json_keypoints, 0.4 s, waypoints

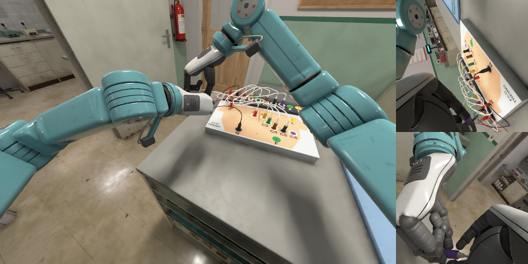R 567 0 190, -2 2 -100, 1 100 2, 10, tips 15 29 124, 15 65 125, 6 43 74. L 550 1 175, 87 0 -50, 0 100 0, 0, tips 16 -36 124, 17 -58 126, 7 -45 63. Base. Head 0 43. Camera 202 0 390, 73 0 -68, 0 -100 0
{"right": {"points": [569.9, -2.5, 310.3, 566.9, -14.8, 190.0, 567.2, 14.9, 190.7], "thumb": [15.0, 29.1, 124.3], "index": [15.2, 64.6, 125.0], "middle": [6.3, 43.1, 73.6]}, "left": {"points": [445.8, 0.8, 234.8, 549.6, 10.7, 174.6, 549.6, -9.3, 174.7], "thumb": [16.0, -36.1, 123.8], "index": [16.6, -57.5, 125.6], "middle": [6.7, -44.8, 63.1]}, "base": [0.0, 0.0, 0.000], "head": [0.001, 0.751]}

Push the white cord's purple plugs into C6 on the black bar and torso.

{"right": {"points": [569.9, -2.6, 310.3, 566.9, -11.7, 190.1, 567.1, 11.7, 190.6], "thumb": [15.0, 34.1, 124.3], "index": [15.2, 60.6, 125.0], "middle": [6.3, 43.2, 73.8]}, "left": {"points": [445.6, 0.8, 235.2, 549.5, 10.6, 175.1, 549.5, -9.4, 175.1], "thumb": [17.5, -46.2, 120.7], "index": [17.7, -47.3, 121.4], "middle": [6.6, -44.9, 63.1]}, "head": [0.003, 0.749]}
